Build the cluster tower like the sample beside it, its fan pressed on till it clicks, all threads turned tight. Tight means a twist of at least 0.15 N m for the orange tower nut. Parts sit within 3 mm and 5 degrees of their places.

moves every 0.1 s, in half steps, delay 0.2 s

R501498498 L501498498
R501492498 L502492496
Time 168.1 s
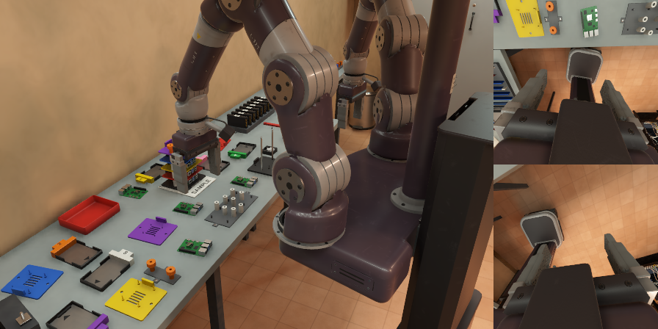C528 R578632563500600500565500576094e582523517 L468623460500600500565500576094e502516425

R499478497e501480498 L502480496e501482498
R500462496e501464498 L500462496e500464500
R502450496e501454498 L499452497e500454500
R502450496e501454498 L499452497e501456498
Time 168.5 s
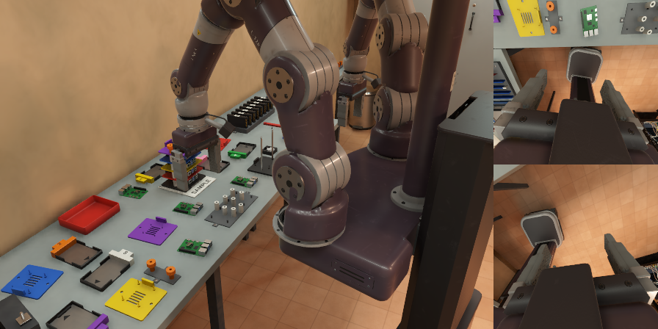C528 R578628563500600500565500576094e582519516 L468618460500600500565500576094e502512424

R499460497e499460502 L501460498e499460502
R499478497e499472506 L502476496e495470504
hold
hold
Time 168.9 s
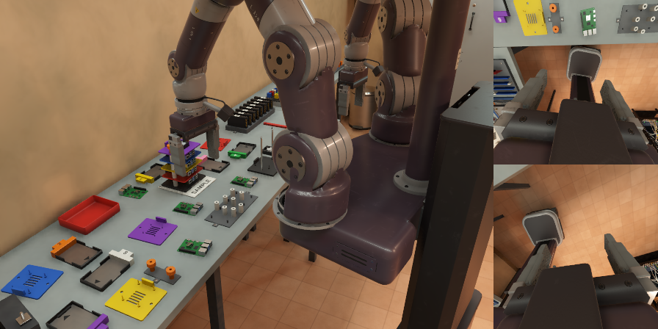C528 R578620563500600500565500576094e582511517 L468610460500600500565500576094e502504425

hold
hold
R502496496
B503497503
B510489509
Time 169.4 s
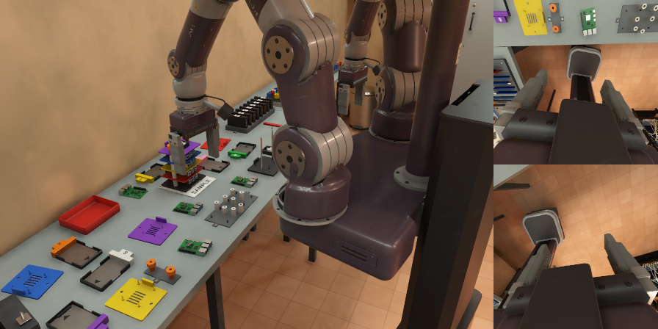C528 R578620563500600499565500576094e582511517 L468611460500600500565500576094e502504425

B520479518
B529469526
B537461533
B542457537
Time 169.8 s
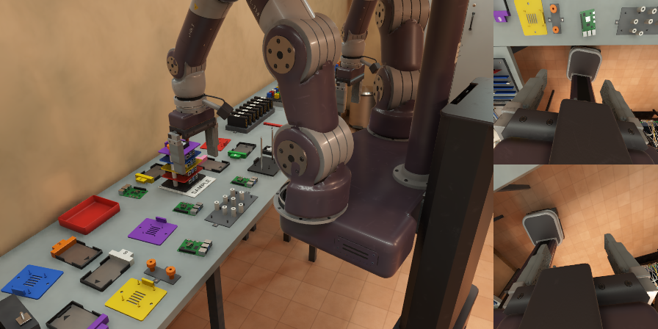C528 R573619569500600500562500578094e578511528 L467610462500600501562499579094e502504432

B544455539
B542457537
B538460535
B532467529
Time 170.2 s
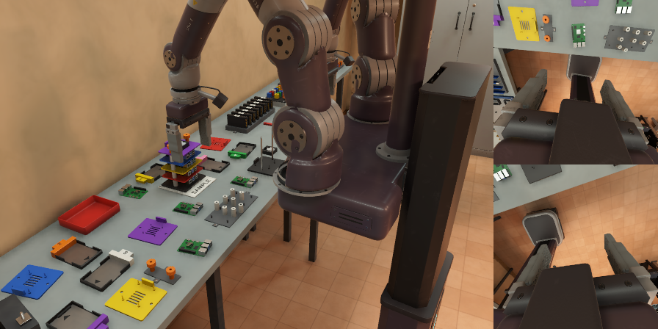C528 R556620596500600499554501584094e565511554 L461611479500600500553500585094e499504450

L502498492 B523476521
B513487511
hold
hold
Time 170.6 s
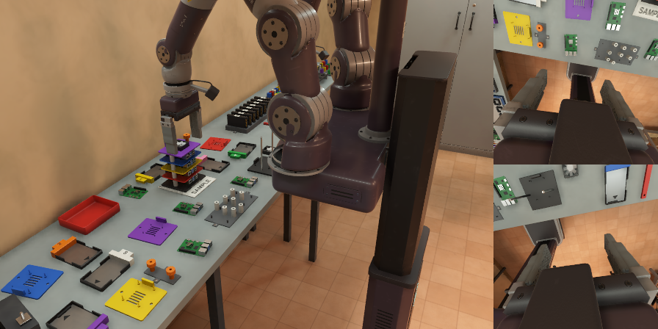C528 R541620612500600499547501588094e556510568 L456611488500600500547500588094e497504460

hold
hold
hold
hold
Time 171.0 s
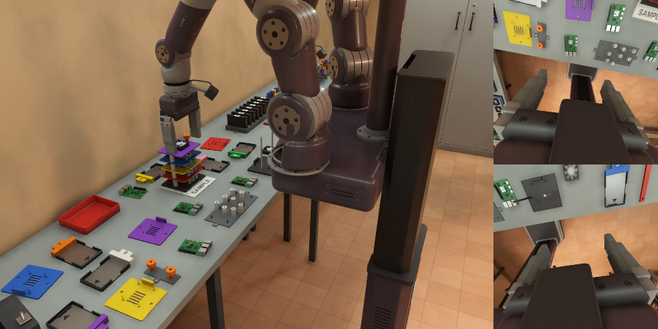C528 R541619611500600500547500588094e556511568 L456610486500600501546500589094e497504460

hold
hold
hold
hold
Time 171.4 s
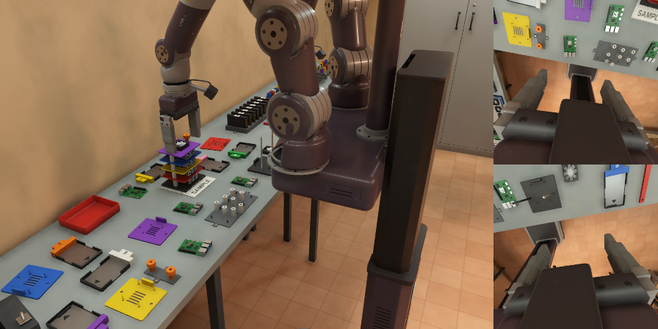C528 R541620612500600499547501588094e556511568 L456611488500600500547500589094e497504461

R480508478499500497460 L490516481500500500460
R457522457497498494460 L479534464500500500460
R437532435496498491460 L467552444500500500460
R424536421496498491464 L460560431
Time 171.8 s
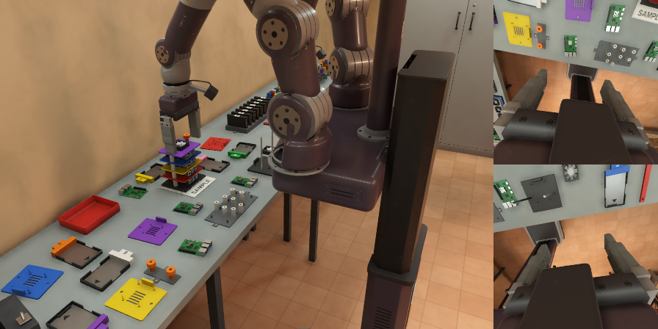C528 R539621609501600499547500588073e552511567 L455613485500600500547500589094e494505460

R418540415494498490500 L455564426
R417542413494498490500 L458566426499500502460
R419542414494498490500 L462562432499500502470
R421542415494498490500 L469554440
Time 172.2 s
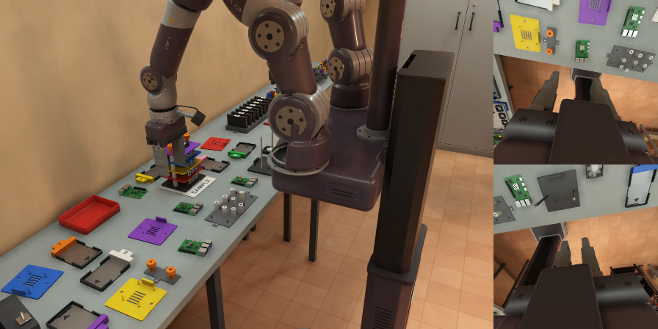C528 R523629593510599496545499589022e539515564 L446625472501600501547499589039e482512457

R420542416492498489500 L475542453
R420542416491498491500 L482530466
R418542415493498492500 L490514481
R420542416493498492500
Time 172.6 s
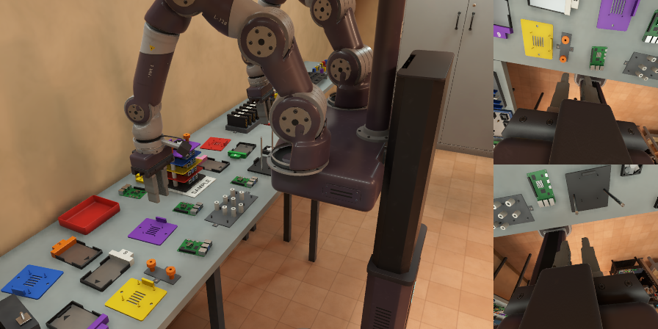C528 R507638576519598493544498590022e522523559 L440636461501600500547499589024e473519453

R423546418491498491500 L501498498
R426556422491500491500
R431570429493500492500
R443584442494498494500
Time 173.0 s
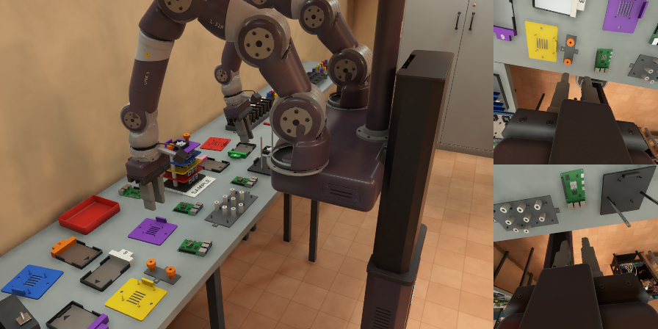C528 R491648558527596489542499591022e507535551 L439638459500600500546500589024e472519453

R462594461
R481594481497500501500
R495578493
R501556498
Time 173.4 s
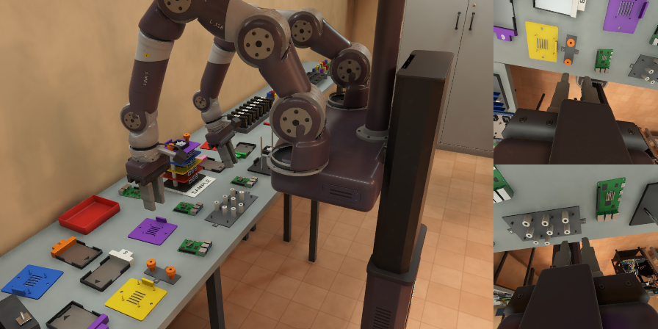C528 R481666547532594486541499591022e497554547 L439638459500600500546500589024e472519453

R502530501
hold
hold
hold
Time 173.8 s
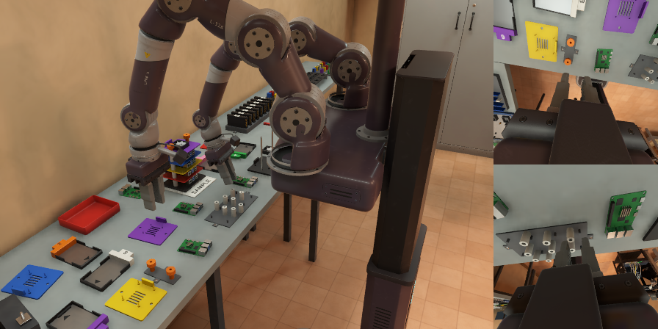C528 R480676547532594486542500591022e495561547 L439638459500600500546500589024e472519453

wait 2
L504496500
R504496500
hold
L504498502
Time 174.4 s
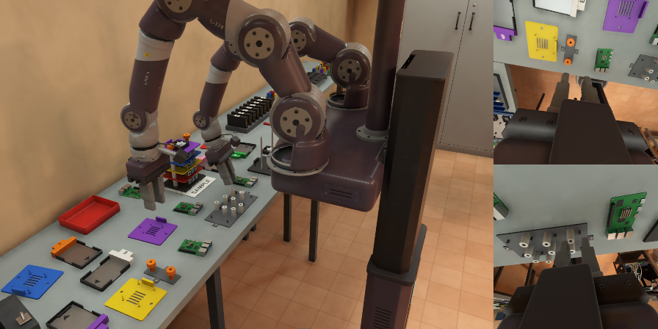C528 R480676547531594486542500591022e495561547 L439637459500600500546500589024e473519453

hold
hold
R472482514 L503498499
R447466526
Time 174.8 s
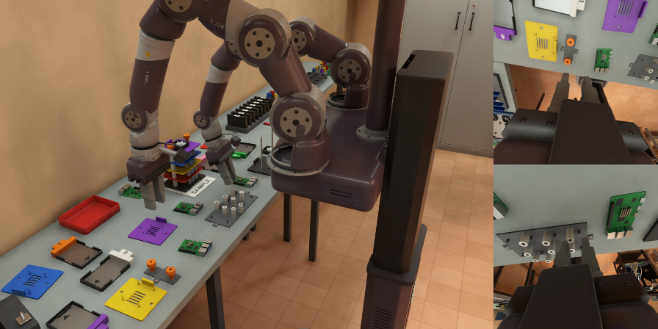C528 R480675547531594486542500591022e495561547 L439637459500600500546500589024e473519453

R458472523
hold
hold
hold
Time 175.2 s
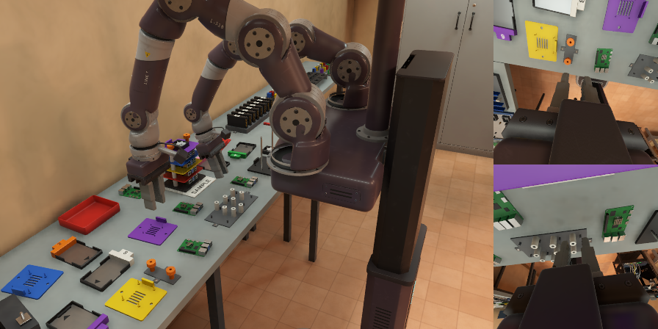C528 R472671551531594486542500591022e495561548 L439637459500600500546500589024e473519453

R503498499
R506498497
R528500474500502500500
R550504454500504500500
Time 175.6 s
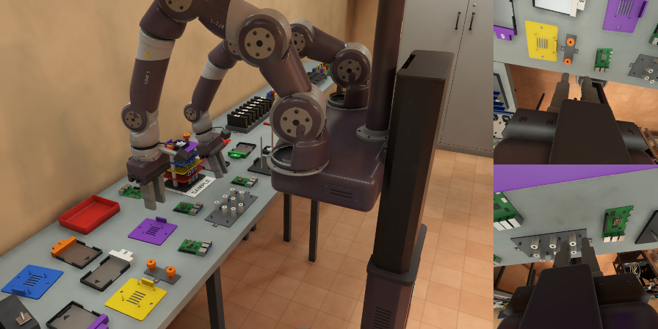C528 R473671550531594486542500591022e495561548 L439637459500600500546500589024e473519453

R542516464
R520526484
R506520497
hold
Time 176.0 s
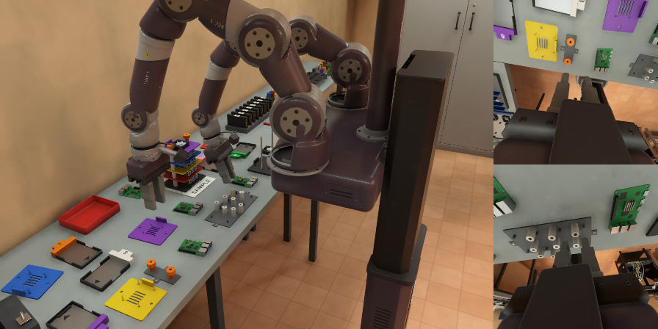C528 R480674544531594485543500590022e495560545 L439637459500600500546500589024e473519453

R502500501
hold
hold
hold
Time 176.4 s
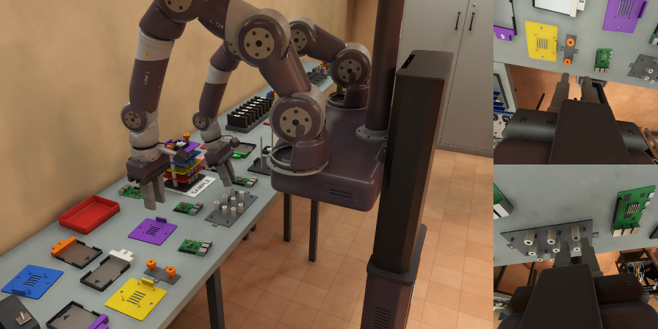C528 R480676544531594485543500590022e495561545 L439637459500600500546500589024e473519453

R502520501
R502540501
R504542502
R502532501
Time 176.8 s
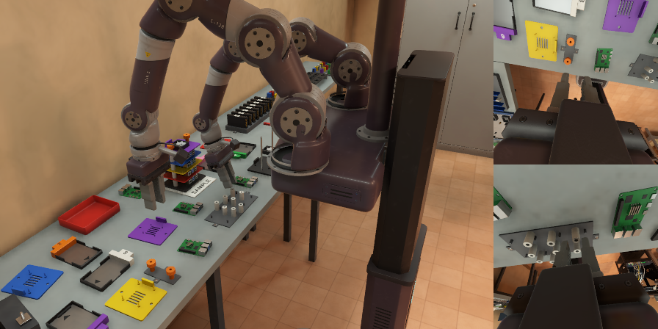C528 R480680544531594485543500590022e494565546 L439637459500600500546500589024e473519453

R502518501
hold
hold
R502498501500500500478
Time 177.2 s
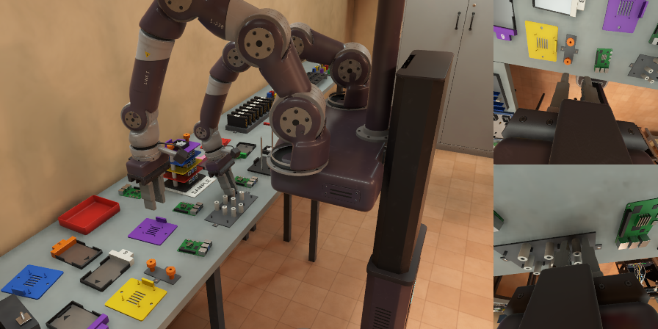C528 R480684544531594485543500590022e494569546 L439637459500600500546500589024e473519453

hold
hold
R503498499
R503492499
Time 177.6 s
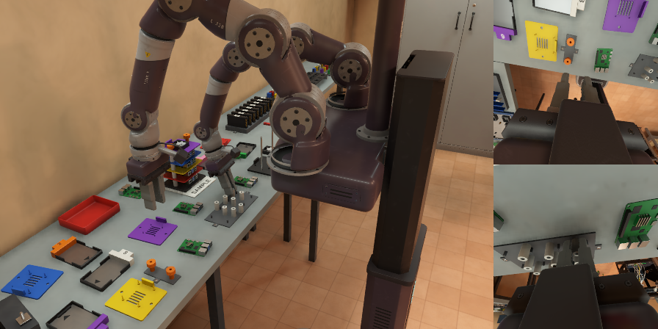C528 R480684544531594485543500590014e494569546 L439637459500600500546500589024e473519453

R503468499
R504436502
R511408517
R521396536500502500500
R538406561
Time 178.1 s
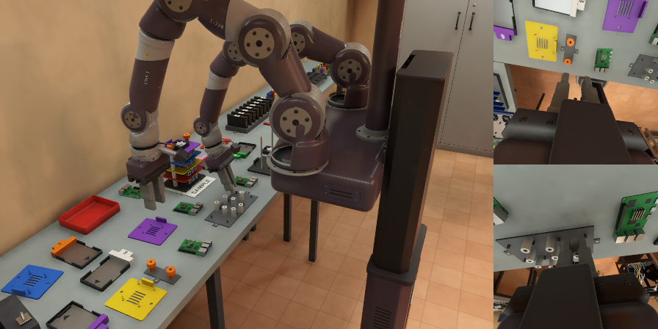C528 R480676544530594485543500590014e496558546 L439637459500600500546500589024e473519453

R551420584499502497500
R557432596499502497500
R558434599501504498500
R559434597501504498500
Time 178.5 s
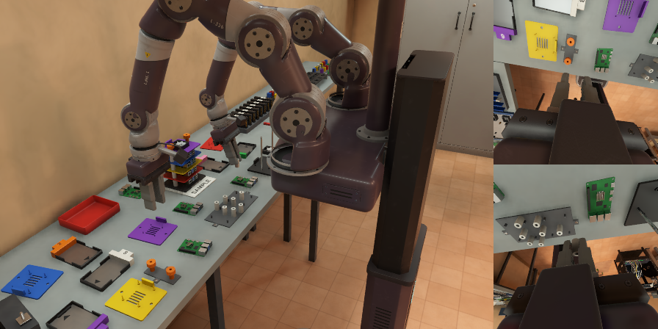C528 R487657558530594484545501589014e505543556 L439637459500600500546500589024e473519453

R557436596
R554450590501502498500
R547468577
R530500550501502498500
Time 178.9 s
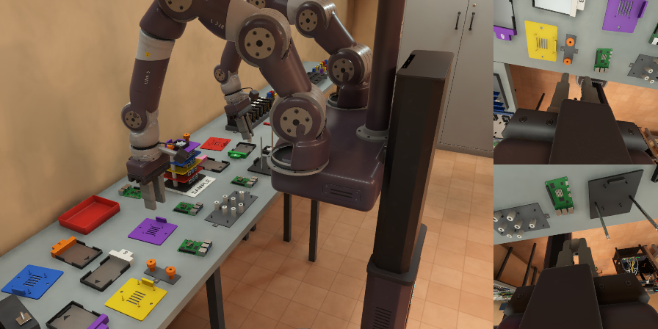C528 R498645578529594483547501588014e516534566 L439637459500600500546500589024e473519453

R516528522
R506528506
hold
R501500498
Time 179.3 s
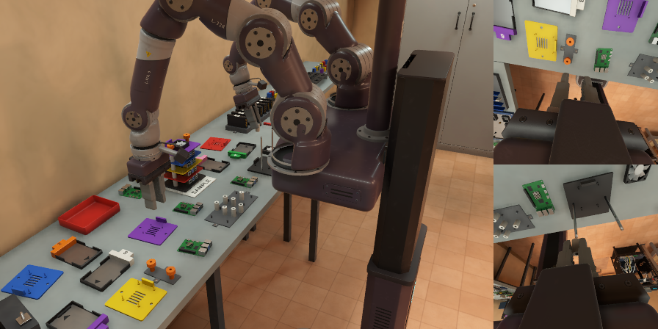C528 R503646587530594483548501588014e518537571 L439637459500600500546500589024e473519453

hold
R504500497
R512504490
R521508486501498498500
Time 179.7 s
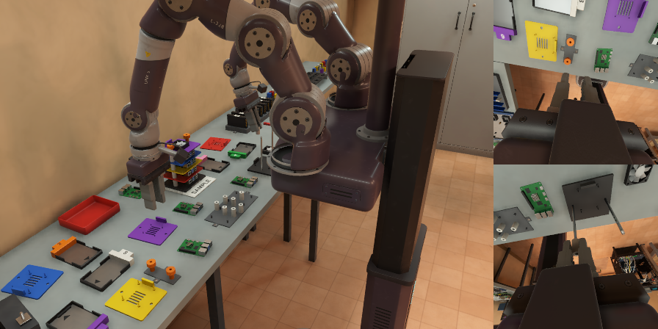C528 R503647587530594483548500588014e518537571 L439637459500600500546500589024e473519453

R517504489
R508500493
hold
hold
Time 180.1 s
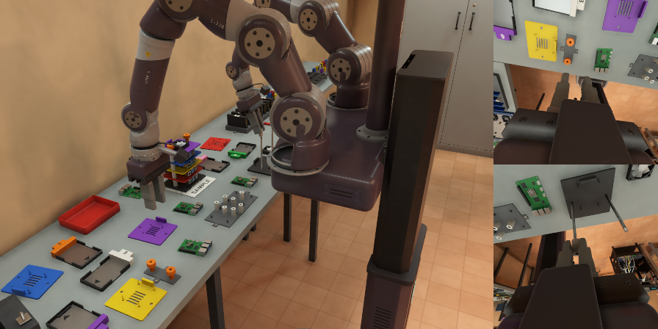C528 R506648586530594484547499588014e518536570 L439637459500600500546500589024e473519453

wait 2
R502500501
R502504501
R503508499
R501510498
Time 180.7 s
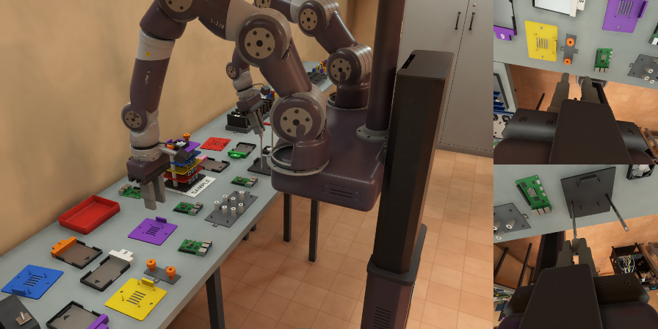C528 R506648586531594484547499588014e518537571 L439637459500600500546500589024e473519453

R501510498
R501510498
R503510499
hold
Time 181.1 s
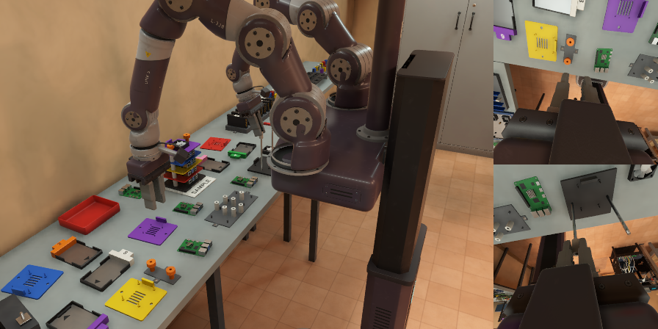C528 R506651586531594484547499588014e517539571 L439637459500600500546500589024e473519453

hold
hold
hold
hold
R501498498
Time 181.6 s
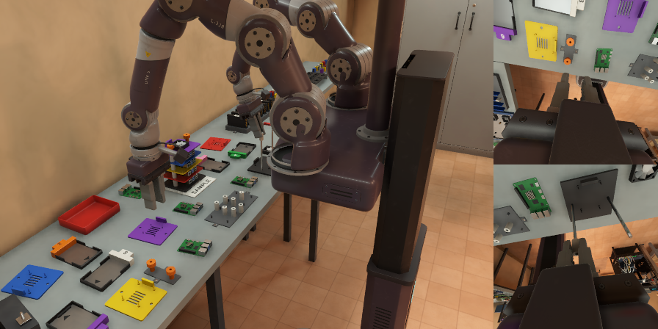C528 R506652586531594484547499588014e517539571 L439637459500600500546500589024e473519453

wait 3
R504522497
R504550497499500502500
R501576498
R500590500
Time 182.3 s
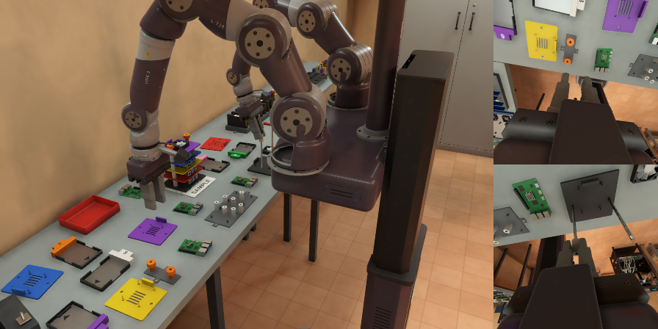C528 R506657585531594484547500588014e516543572 L439637459500600500546500589024e473519453

R503598499
R503594499
R503576499
R501550498
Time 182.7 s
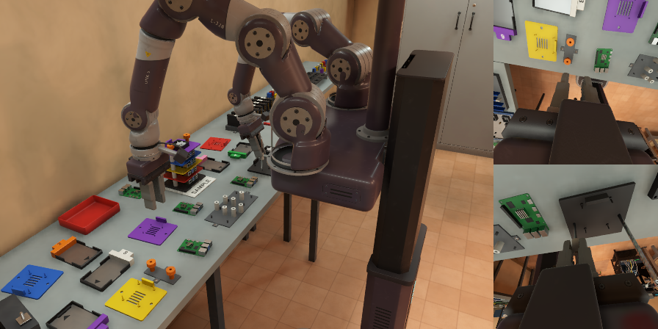C528 R506676585531594483547500588014e512560576 L439637459500600500546500589024e473519453

R501524498
hold
hold
hold
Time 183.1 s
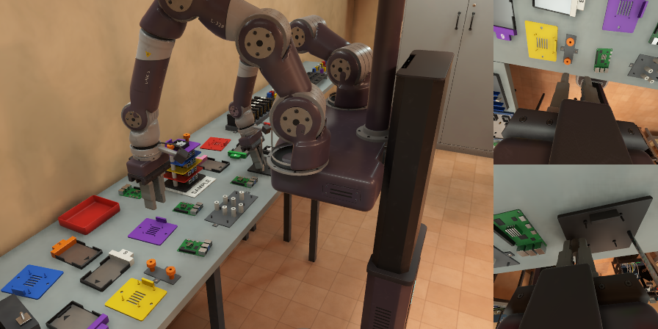C528 R506683585530594484547500588014e511566576 L439637459500600500546500589024e473519453

R502500501500500500510
R502500501500500500507
hold
R501498498
R501492498
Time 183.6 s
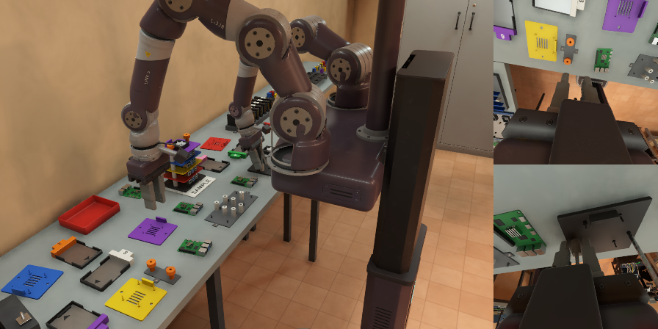C528 R506683586530594484547500588021e511566577 L439637459500600500546500589024e473519453

R501466498
R503436499
R503404499
R503384499
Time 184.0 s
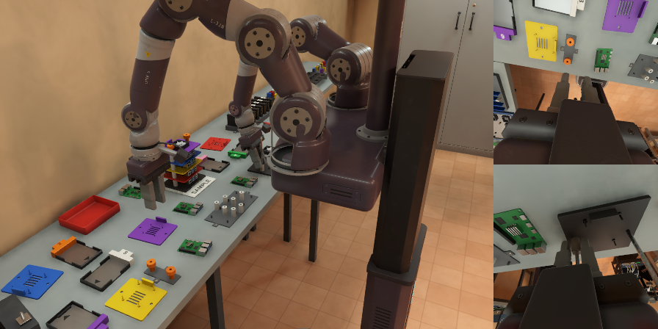C528 R505679586530594484547500588021e512560576 L439637459500600500546500589024e473519453

R501372498
R501376494
R492400473
R481438447
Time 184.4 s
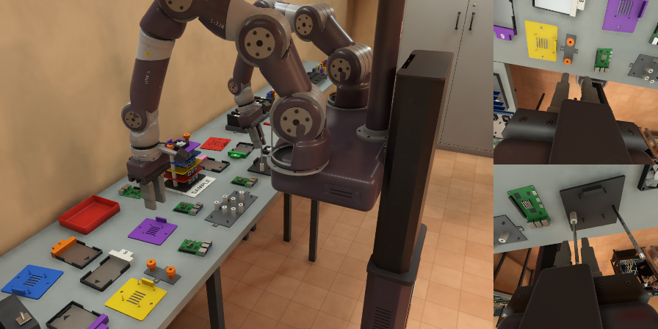C528 R506655585529594484547500588021e517539571 L439637459500600500546500589024e473519453

R469492422498498499500
R461538407
R457562398498496499500
R459566399
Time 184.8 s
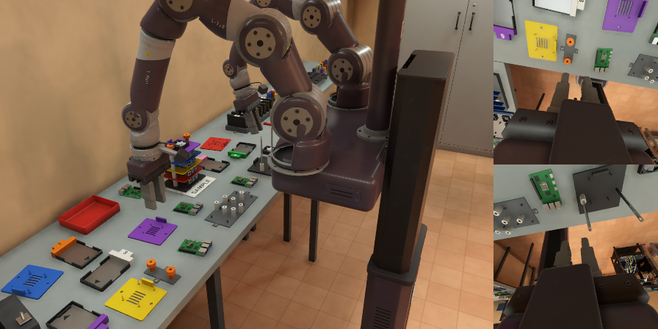C528 R501647573530594484546500589021e513535562 L439637459500600500546500589024e473519453

R461566395499498502500
R462566398499498502500
R465564409499498502500
R472564426
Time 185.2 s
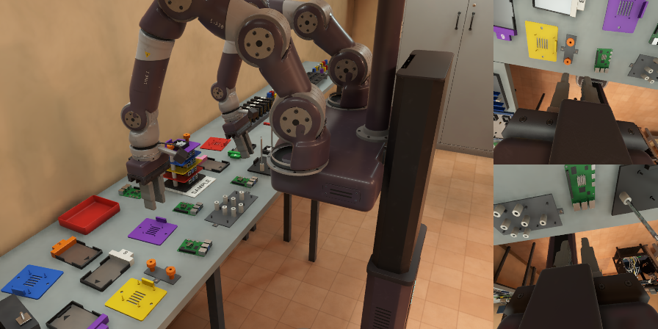C528 R493660552531594485545499590021e502545550 L439637459500600500546500589024e473519453

R482560454
R492552480
R500532496
hold
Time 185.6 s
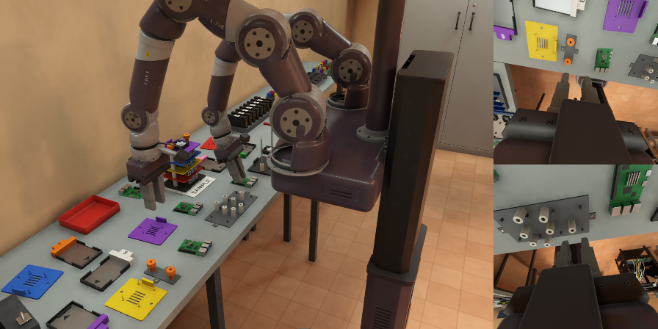C528 R488673539531594485544499590021e497556543 L439637459500600500546500589024e473519453

hold
hold
R503520499500498500500
R503540499
